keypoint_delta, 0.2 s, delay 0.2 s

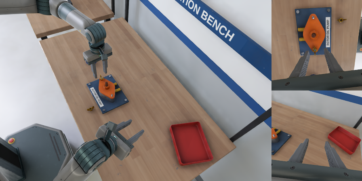R 51 722 317, 54 57 61, 75 0 -66, 55. L -129 787 651, 0 100 0, -80 0 -60, 49. Camera 910, 6 82 57, 100 -8 0

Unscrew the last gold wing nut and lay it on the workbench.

R500500500 L502503510498500507506499495
